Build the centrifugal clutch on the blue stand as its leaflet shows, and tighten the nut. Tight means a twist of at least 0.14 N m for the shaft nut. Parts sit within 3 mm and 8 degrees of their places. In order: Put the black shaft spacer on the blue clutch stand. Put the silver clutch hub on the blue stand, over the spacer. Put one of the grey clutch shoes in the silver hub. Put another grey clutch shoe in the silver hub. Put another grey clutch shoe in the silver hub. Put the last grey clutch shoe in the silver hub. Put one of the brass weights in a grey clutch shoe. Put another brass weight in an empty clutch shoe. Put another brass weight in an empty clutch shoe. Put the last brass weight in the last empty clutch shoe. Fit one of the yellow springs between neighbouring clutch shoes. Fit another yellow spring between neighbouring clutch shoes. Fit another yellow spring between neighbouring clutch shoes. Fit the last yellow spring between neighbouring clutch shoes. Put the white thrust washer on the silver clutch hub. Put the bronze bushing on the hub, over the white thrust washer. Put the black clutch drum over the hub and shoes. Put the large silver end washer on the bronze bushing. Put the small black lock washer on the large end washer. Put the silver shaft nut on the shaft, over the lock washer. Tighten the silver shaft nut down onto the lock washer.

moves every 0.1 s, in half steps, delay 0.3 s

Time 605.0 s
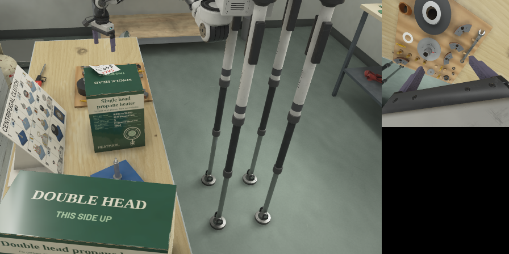C539 R406710651498600499423500564095e492635681

R535512531494538506500
R535512529496538506500
R535512529496536508500
R533510531498536508500
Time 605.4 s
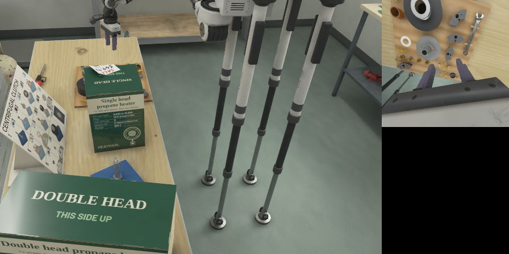C539 R414713657494600495442500582042e502635686

R533510533498536508500e550488509
R533512531498536508500
R535512531498536508500
R535512531498538508500
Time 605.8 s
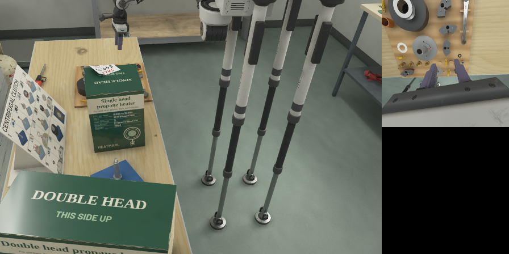C539 R421715663487599496467500594042e514634689

R535512533500538508500
R535514533500536510500
R535516531500536510500
R533520531502536508500
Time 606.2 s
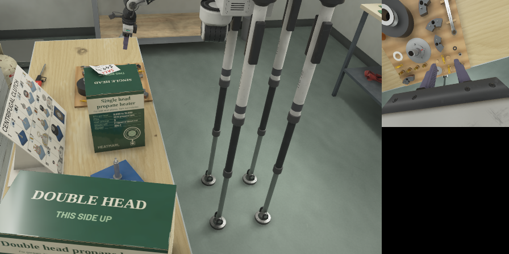C539 R429718670480598498495500600042e525632690

R529524529502536508500
R526532525502538508500
R520538520504538508500
R512544514504536508500
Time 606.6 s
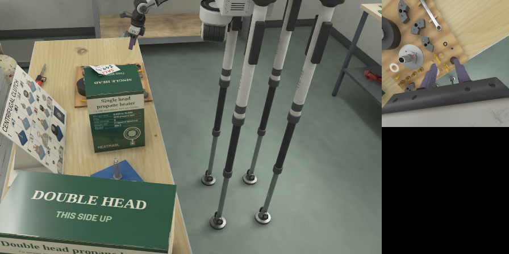C539 R436722676474596505522500598042e533631690

R508550510504536508500
R504562506504528506500
R502572504504520504500
R502568502
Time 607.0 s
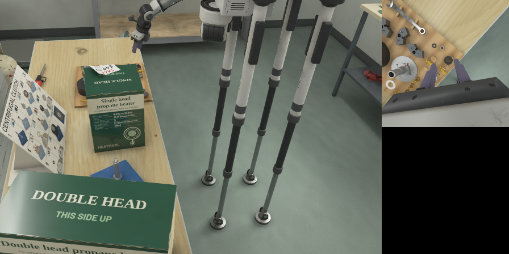C539 R440730680471595515548501588042e534635691

R500556500
R500538500
R500524500
hold
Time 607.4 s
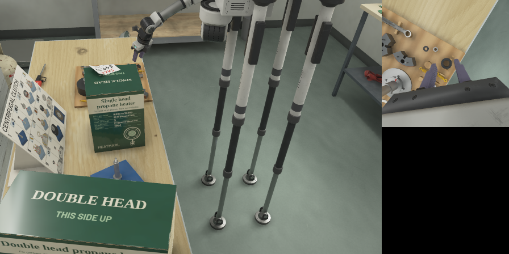C539 R441744681471594520558501582042e531646693

R500504500
R500500500
hold
hold
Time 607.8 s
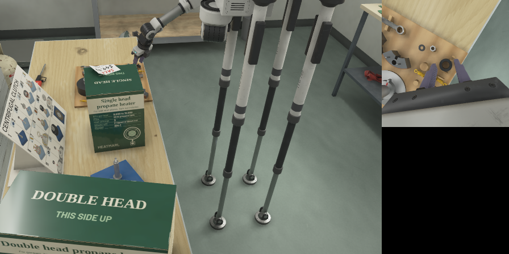C539 R440749681471594520558501582042e531649693

R500490500
R500476500
R500454500
R500436500500504500500
R500434500498514500500
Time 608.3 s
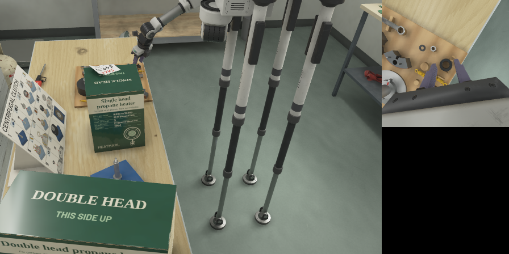C539 R440747681471594520558501582042e531647693

R502444500498526500500e494462492
R500472496500534500500
R500502496500536500500
R500534498498530500500
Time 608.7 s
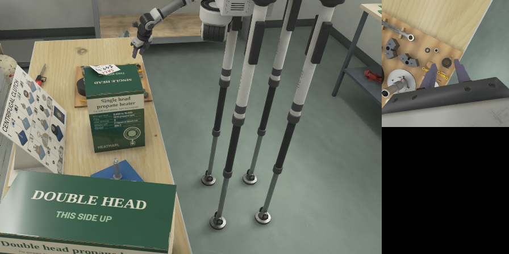C539 R441734681473594522566501575042e533638692

R502556500500522498500
R502562498500512498500
R500554500
R500538500
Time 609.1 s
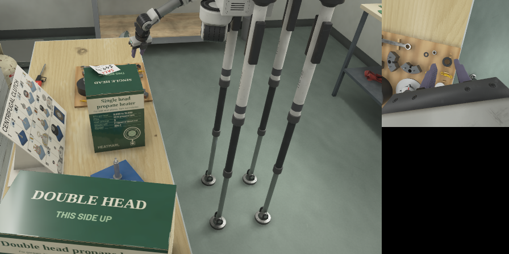C539 R441739680480594527581501559042e528643692

R500524500
R500512500
hold
hold
